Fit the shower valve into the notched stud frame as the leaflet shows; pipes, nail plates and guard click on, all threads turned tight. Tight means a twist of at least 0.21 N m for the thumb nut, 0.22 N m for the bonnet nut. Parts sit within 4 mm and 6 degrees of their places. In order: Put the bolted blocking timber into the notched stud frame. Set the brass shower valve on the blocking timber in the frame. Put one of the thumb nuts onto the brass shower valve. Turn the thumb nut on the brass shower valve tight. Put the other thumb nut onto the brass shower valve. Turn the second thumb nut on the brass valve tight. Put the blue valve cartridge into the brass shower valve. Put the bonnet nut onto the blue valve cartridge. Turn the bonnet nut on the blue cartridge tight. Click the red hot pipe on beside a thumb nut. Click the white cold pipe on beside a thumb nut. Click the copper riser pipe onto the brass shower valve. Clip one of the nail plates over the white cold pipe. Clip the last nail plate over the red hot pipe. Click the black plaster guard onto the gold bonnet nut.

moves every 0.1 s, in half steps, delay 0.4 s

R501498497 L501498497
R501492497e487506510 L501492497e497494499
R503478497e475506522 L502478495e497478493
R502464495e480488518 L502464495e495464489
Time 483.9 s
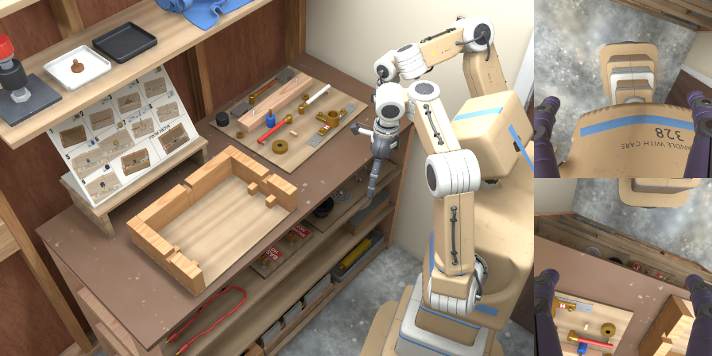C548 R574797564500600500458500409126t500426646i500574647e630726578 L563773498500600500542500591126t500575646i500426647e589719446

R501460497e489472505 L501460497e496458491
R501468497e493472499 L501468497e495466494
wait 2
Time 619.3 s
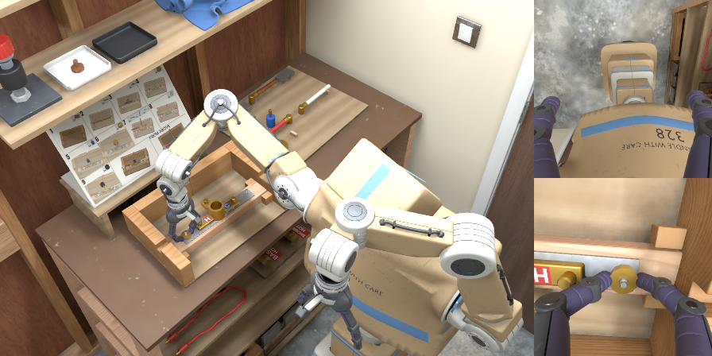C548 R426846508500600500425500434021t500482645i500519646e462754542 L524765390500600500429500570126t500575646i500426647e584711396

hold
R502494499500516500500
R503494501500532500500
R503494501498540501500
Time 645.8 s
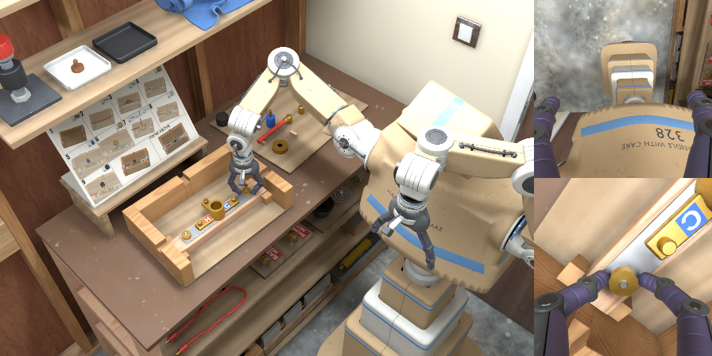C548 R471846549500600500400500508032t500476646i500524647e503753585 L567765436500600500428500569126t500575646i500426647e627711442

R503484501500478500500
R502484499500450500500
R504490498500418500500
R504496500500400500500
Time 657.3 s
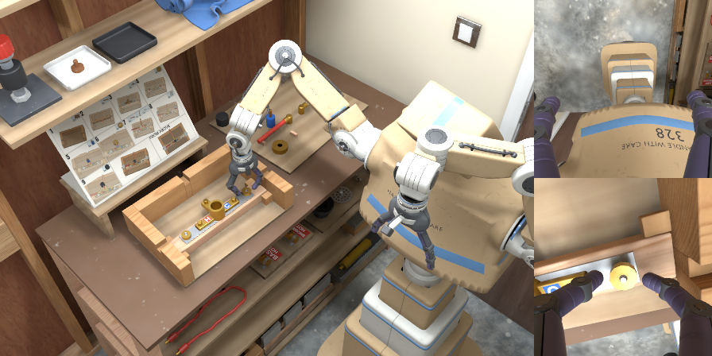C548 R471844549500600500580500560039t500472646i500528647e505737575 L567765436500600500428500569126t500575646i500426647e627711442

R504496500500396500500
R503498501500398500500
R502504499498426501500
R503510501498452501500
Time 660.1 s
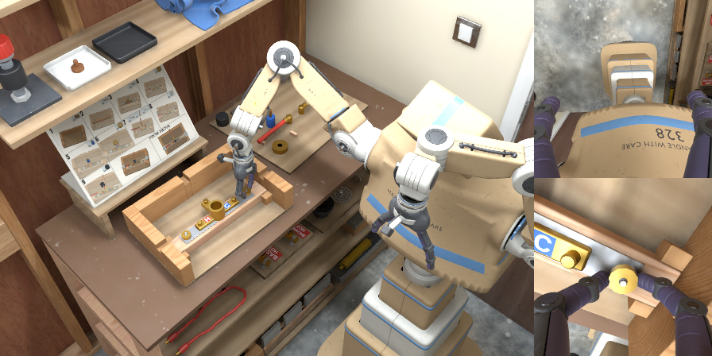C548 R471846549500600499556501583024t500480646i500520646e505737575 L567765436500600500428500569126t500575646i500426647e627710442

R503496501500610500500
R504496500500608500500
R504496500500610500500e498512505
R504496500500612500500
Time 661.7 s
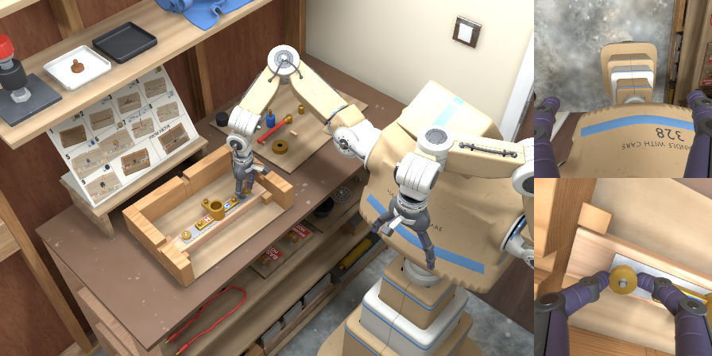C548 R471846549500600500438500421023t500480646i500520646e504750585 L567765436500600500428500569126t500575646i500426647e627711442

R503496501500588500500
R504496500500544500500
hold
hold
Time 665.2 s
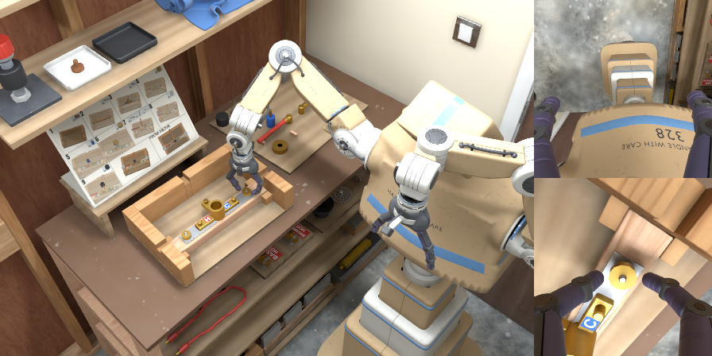C548 R471844550500600500599500489039t500472646i500528647e505740578 L567765436500600500428500569126t500575646i500426647e627711442

R503496501500392500500
R503496501500392500500
R502496499498394501500e498486481
R502496499498392501500
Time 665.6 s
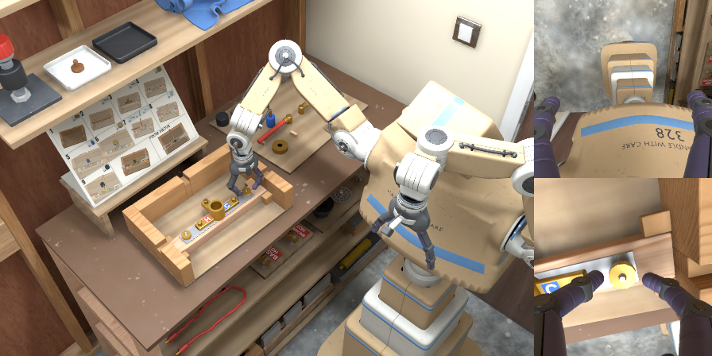C548 R471844549500600500578500563039t500472646i500528647e505737576 L567765436500600500428500569126t500575646i500426647e627711442

R504496500500394500500
R503498501501400502500
R503506501501424502500
R503510501500452500500
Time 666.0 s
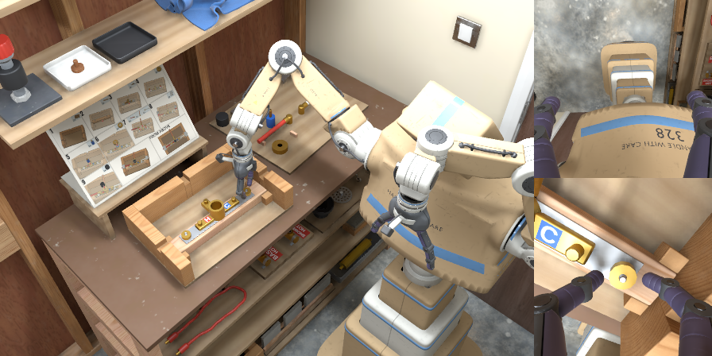C548 R471844549500600500510500599039t500472646i500528647e505734572 L567765436500600500428500569126t500575646i500426647e627711442

R502508499500478500500
R502500499498494501500
hold
R503496501500500500500
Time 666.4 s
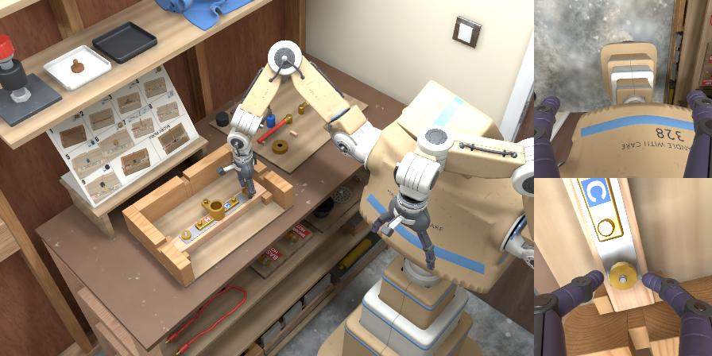C548 R471845549500600501449499586039t500472646i500528647e504733569 L567765436500600500428500569126t500575646i500426647e627711442

hold
hold
Rt500505500i500495500
hold
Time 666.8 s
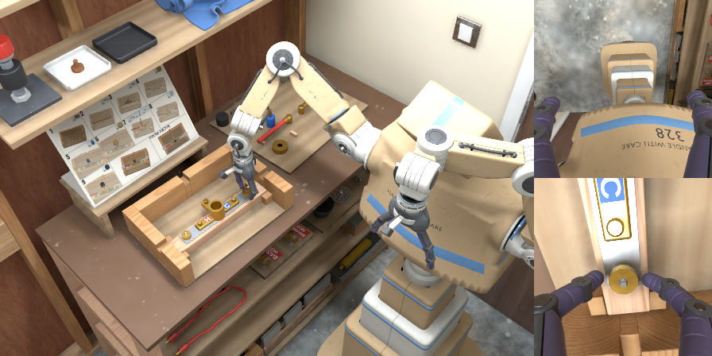C548 R471846549500600500444500583039t500472646i500528647e504734570 L567765436500600500428500569126t500575646i500426647e627711442

Ri500495500
Rt500505500i500495500
Rt500505500i500495500
Ri500495500
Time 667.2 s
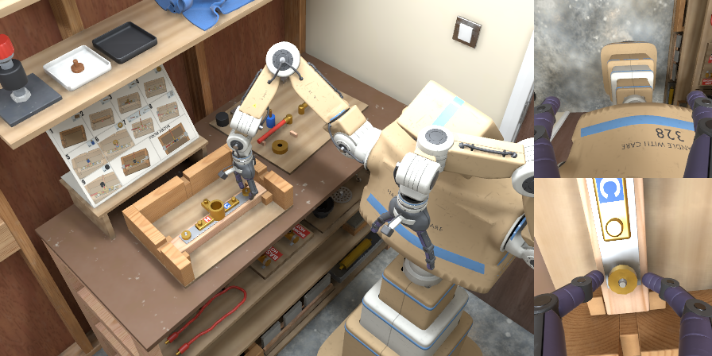C548 R470846549500600500444500583035t500475646i500526647e504734570 L567765436500600500428500569126t500575646i500426647e627711442

Rt500501499i500498499
Rt500506498i500490497
Rt500512496i500483493
Rt500515494i500479491
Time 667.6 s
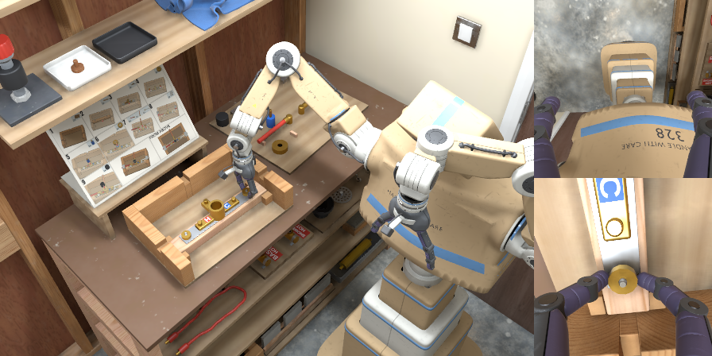C548 R471846549500600500444500583025t500479646i500521647e504734570 L567765436500600500428500569126t500575646i500426647e627711442

R504496500500508500500
R504496500500542500500t500515495i500479492
R503496501500582500500
R503496501501600502500
R503496501501606502500
R504496498500606500500
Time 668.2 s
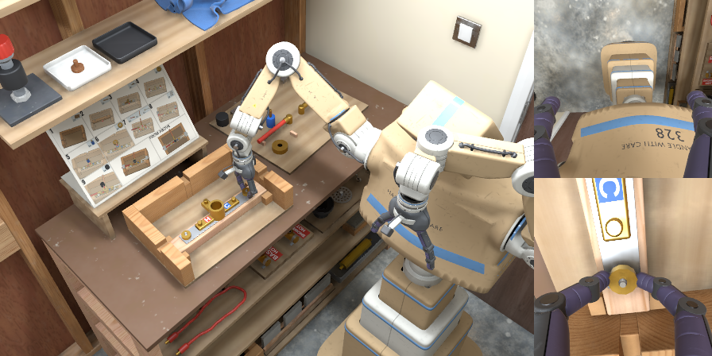C548 R471846549500600500449500586022t500480646i500519646e504734570 L567765436500600500428500569126t500575646i500426647e627711442

R502496499500606500500
R503496501500604500500e497510508
R504496500500604500500
R504496500500606500500
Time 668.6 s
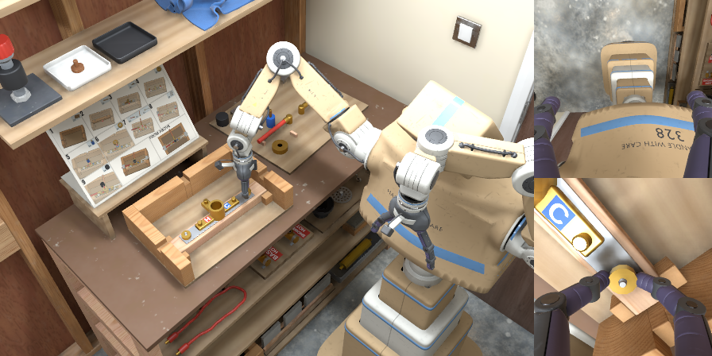C548 R471846549500600500519500598022t500480646i500519646e504737574 L567765436500600500428500569126t500575646i500426647e627711442

R502496499500606500500
R502496499500604500500
R504496500500606500500
R504496500502606499500
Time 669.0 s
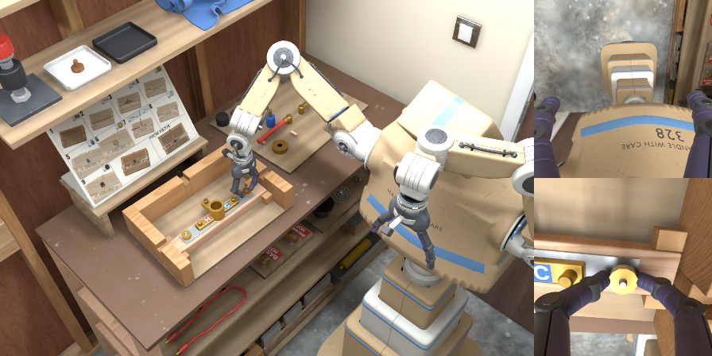C548 R471846549500600500582500557022t500480646i500519646e504739577 L567765436500600500428500569126t500575646i500426647e627711442

R504496498502606499500
R504496498500606500500
R502496499500604500500e499512507
R503496501500606500500
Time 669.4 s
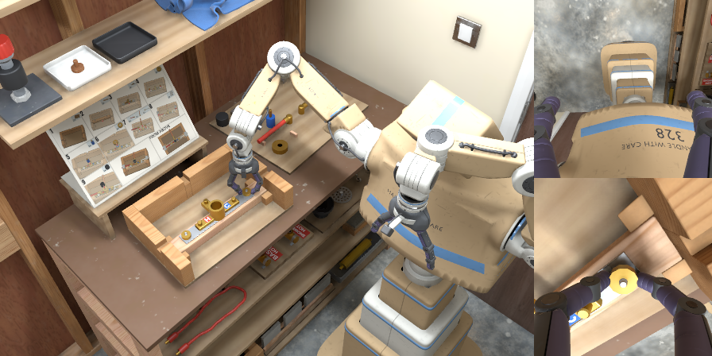C548 R471846549500600500599500484022t500481646i500519647e504743580 L567765436500600500428500569126t500575646i500426647e627711442

R504496498500606500500
R504496498500604500500
R502496499500604500500
R502496499501606502500
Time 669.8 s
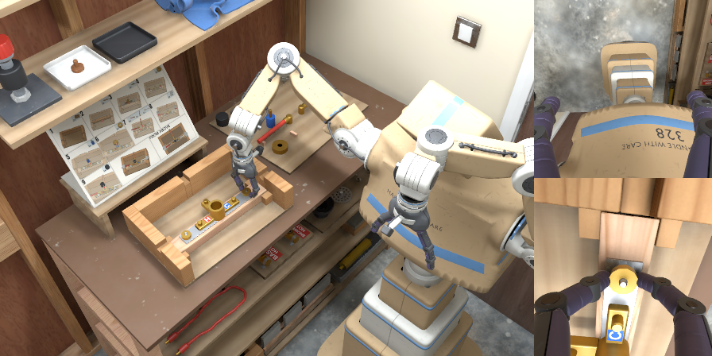C548 R471846549500600500560500420022t500481646i500519647e504745581 L567765436500600500428500569126t500575646i500426647e627711442

R502496499501606502500
R502496499500606500500
R503496501500606500500e497510503
R502498499500604500500
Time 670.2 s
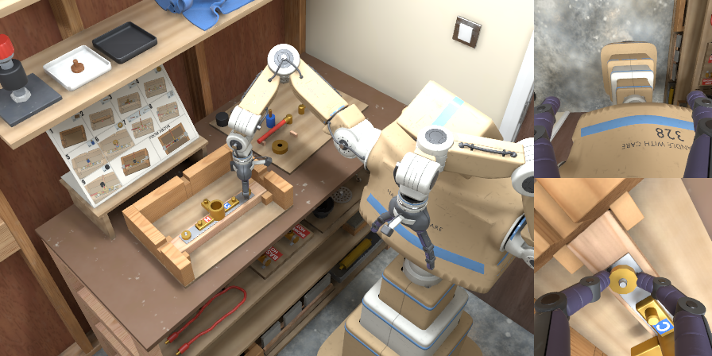C548 R471846549500600500487500401022t500480646i500519647e504749583 L567765436500600500428500569126t500575646i500426647e627711442

R502496499500606500500
R503496501500606500500
R503498501501598502500
R504496500501562502500
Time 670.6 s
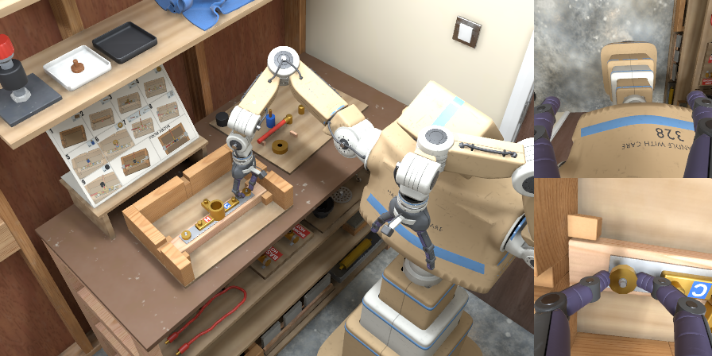C548 R471846549500600500422500437022t500480646i500519647e503751585 L567765436500600500428500569126t500575646i500426647e627711442

hold
hold
R503496501500500500500
hold
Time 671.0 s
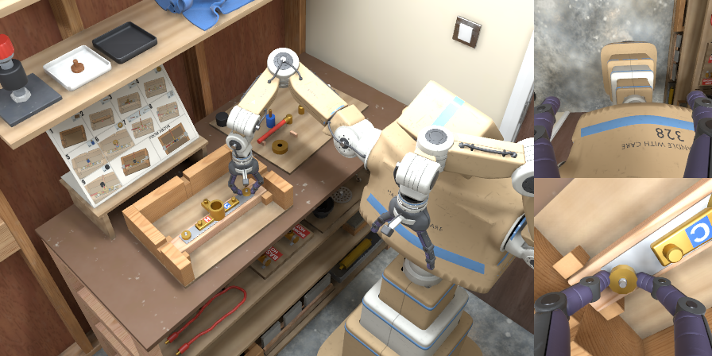C548 R471846549500600500400500505022t500480646i500519647e503754586 L567765436500600500428500569126t500575646i500426647e627711442

Rt500511496i500484494
Rt500504499i500495499
Rt500499500i500501500
Rt500497500i500503500
Rt500495500i500505500
Rt500492499i500508499
Rt500494500i500506500
Rt500497500i500503500
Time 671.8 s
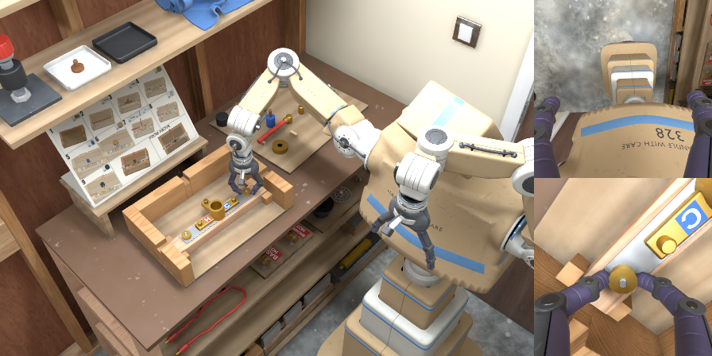C548 R471846549500600500400500509026t500478647i500521647e503754586 L567765436500600500428500569126t500575646i500426647e627711442

R504496498500498500500
R504490498500484500500t500501500
R504484500500466500500
R503486501500436500500
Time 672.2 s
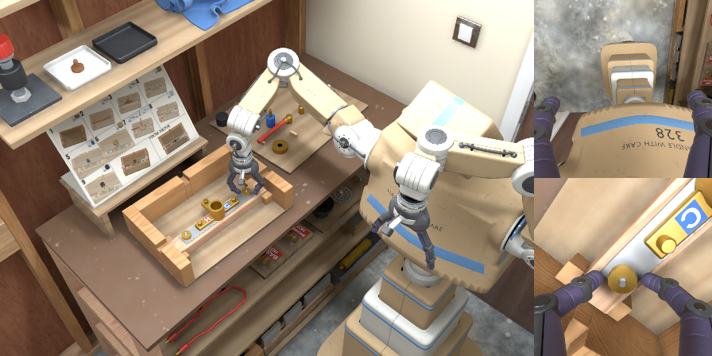C548 R470846550500600500400500509040t500471646i500527647e503754586 L567765436500600500428500569126t500575646i500426647e627711442

R502492499498410501500
R502496499500396500500e500484491
R503496501500394500500
R504496500500396500500
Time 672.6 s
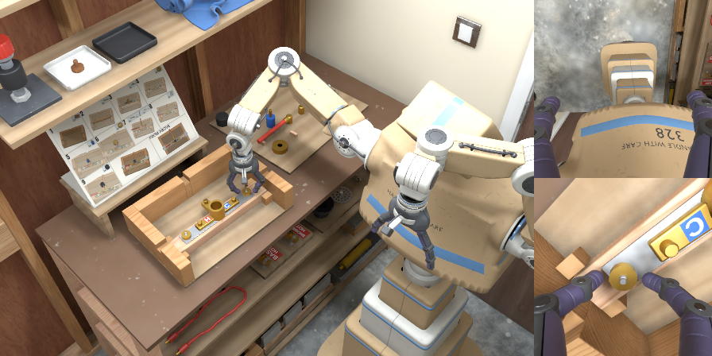C548 R471844549500600501401500483039t500472646i500527647e504752586 L567765436500600500428500569126t500575646i500426647e627711442

R504496500500394500500
R503496501500394500500
R502496499500396500500
R502498499500394500500
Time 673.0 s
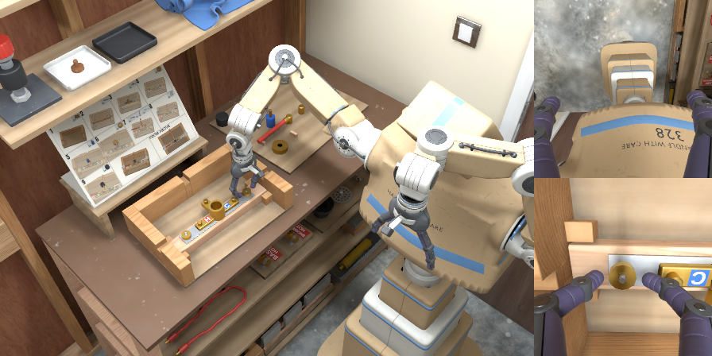C548 R471844549500600500440500420039t500472646i500527647e504749584 L567765436500600500428500569126t500575646i500426647e627711442

R504498500500396500500e499484489
R504496500500396500500
R503496501500396500500
R502496499500396500500
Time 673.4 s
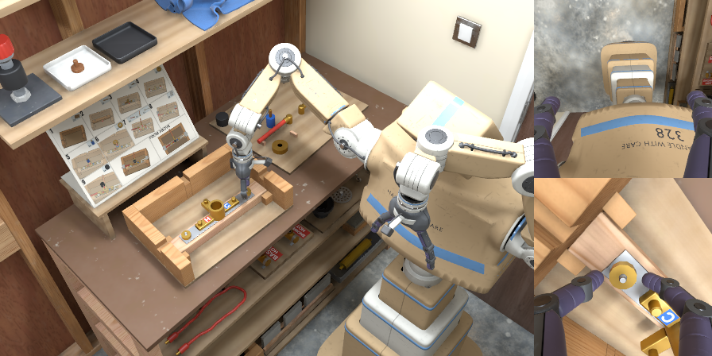C548 R470844549500600500514500401039t500472646i500527647e504746583 L567765436500600500428500569126t500575646i500426647e627711442

R503496501500396500500
R503496501500394500500
R504498500500394500500
R504496500500396500500e500484485
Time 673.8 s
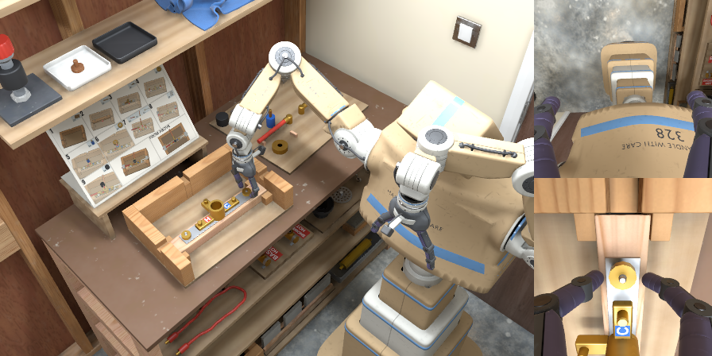C548 R470844549500600500578500438039t500472646i500527647e505743580 L567765436500600500428500569126t500575646i500426647e627711442

R504496500500396500500
R502496499500394500500
R502496499498394501500
R503496501498394501500
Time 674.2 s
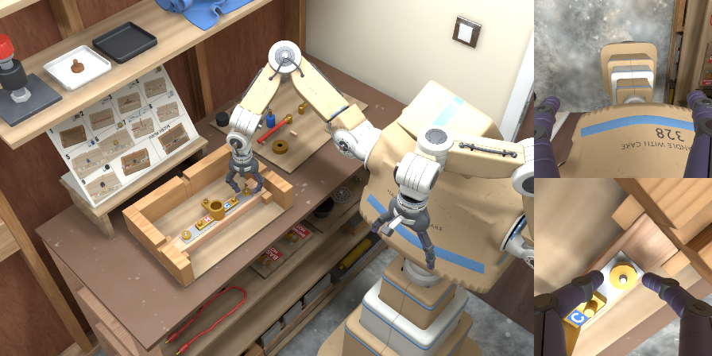C548 R471844549500600501599500511039t500472646i500527647e505740578 L567765436500600500428500569126t500575646i500426647e627711442

R503496501500396500500
R503498501500394500500
R502498499500396500500e498486481
R504496500500394500500
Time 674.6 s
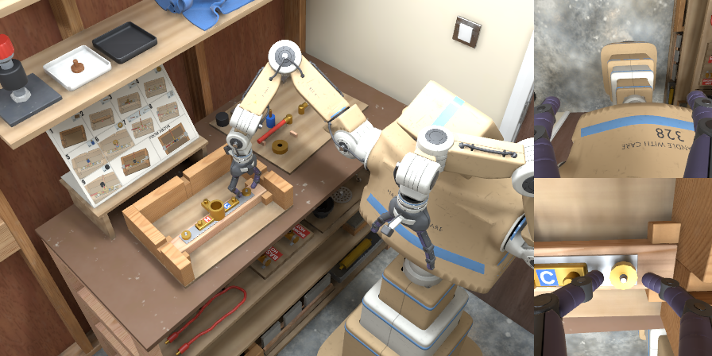C548 R470844549500600500564500577039t500472646i500527647e505737575 L567765436500600500428500569126t500575646i500426647e627711442

R504496500500398500500
R503504501498426501500
R503510501498452501500
R503508501500478500500
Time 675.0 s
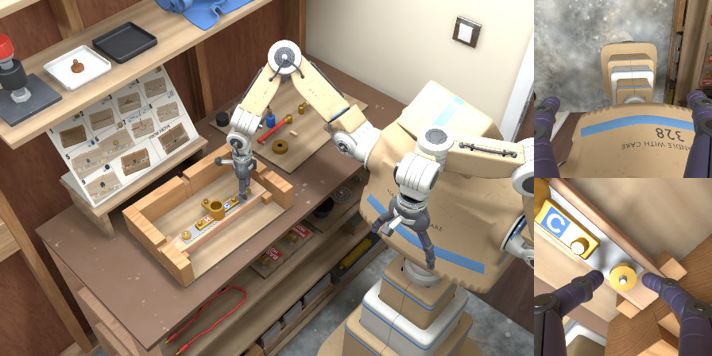C548 R471844549500600501491499600039t500472646i500527647e505734572 L567765436500600500428500569126t500575646i500426647e627711442

hold
hold
hold
Rt500505500i500495500
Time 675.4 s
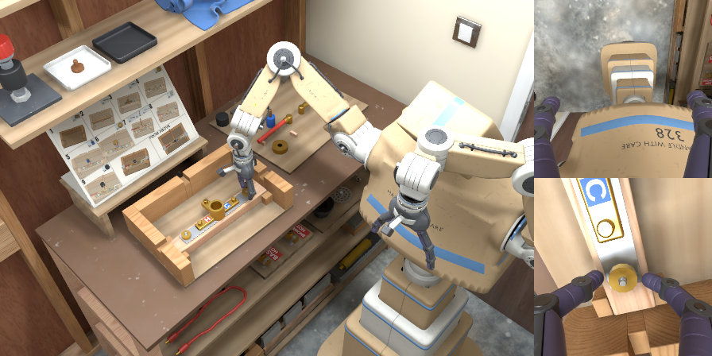C548 R471846550500600500454500589039t500472646i500527647e504734570 L567765436500600500428500569126t500575646i500426647e627711442

hold
Rt500505500i500495500
Rt500505500i500495500
Rt500505500i500495500
Rt500501500i500495500
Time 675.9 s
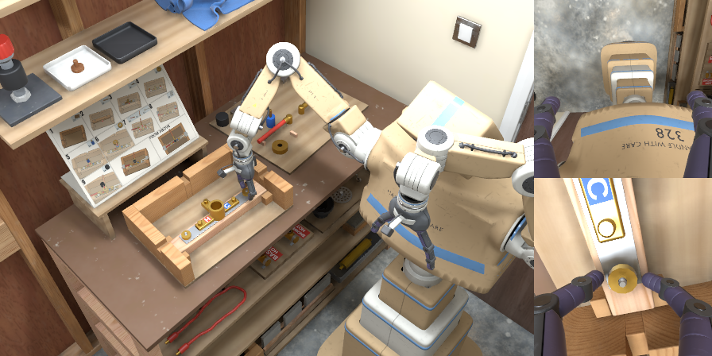C548 R471846550500600500454500589035t500474646i500526647e504734570 L567765436500600500428500569126t500575646i500426647e627711442

Rt500502499i500498499
Rt500507497i500490496
Rt500513495i500483493
Rt500516494i500479492
